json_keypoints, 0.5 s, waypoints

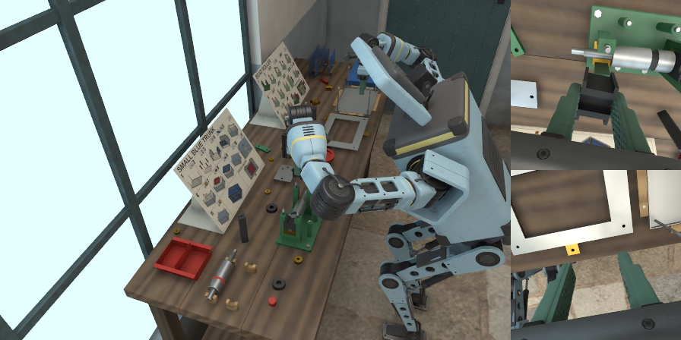R 380 -399 204, 0 1 -100, 3 -100 -1, 46. L 478 225 207, 0 -1 -100, 11 99 -1, 32. Base. Camera 153 1275 1083, 33 -71 -62, -93 -37 -7
{"right": {"points": [379.8, -400.1, 324.4, 379.2, -366.6, 204.5, 381.2, -432.2, 204.2]}, "left": {"points": [477.3, 225.8, 327.5, 480.6, 250.9, 207.4, 475.0, 199.3, 207.6]}, "base": [0.0, 0.0, 0.000]}

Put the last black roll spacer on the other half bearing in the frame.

{"right": {"points": [380.4, -400.1, 324.2, 379.9, -366.7, 204.4, 381.8, -432.4, 204.1]}, "left": {"points": [465.0, 235.1, 294.0, 464.2, 254.6, 173.9, 464.1, 214.8, 174.0]}, "base": [0.1, 0.1, 0.000]}
